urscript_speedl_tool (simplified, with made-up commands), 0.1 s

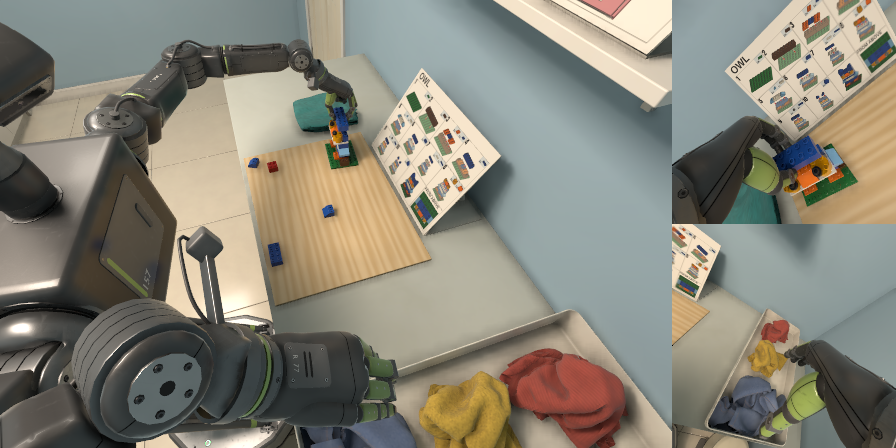R -21 406 87, 0 100 0, 99 0 16, 96, tips 15 -12 123, 21 106 124, 4 106 125, -13 107 122, -28 104 102. L -5 651 907, 0 100 -1, -98 0 -19, 25, tips 15 -27 125, 25 -67 126, 7 -67 125, -10 -42 56, -22 -41 51. Base. Camera 820, -2 80 60, 100 3 0

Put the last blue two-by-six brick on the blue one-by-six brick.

right: speedl(in_tool([0.000, 0.000, 0.000, 0.00, 0.00, 0.00]), a=5)
right: rq_move(0)
right: set_thumb([0.000, 0.000, 0.000])
right: set_index([0.000, 0.000, 0.000])
right: set_middle([0.000, 0.000, 0.000])
right: set_ring([0.000, 0.000, 0.000])
right: set_little([0.000, 0.000, 0.000])
left: speedl(in_tool([-0.005, 0.001, 0.017, 0.00, 0.00, 0.00]), a=5)
left: rq_move(227)
left: set_thumb([0.000, 0.000, 0.000])
left: set_index([0.000, 0.000, 0.000])
left: set_middle([0.000, 0.000, 0.000])
left: set_ring([0.000, 0.000, 0.000])
left: set_little([0.000, 0.000, 0.000])
set_base([0.000, 0.000, 0.00])
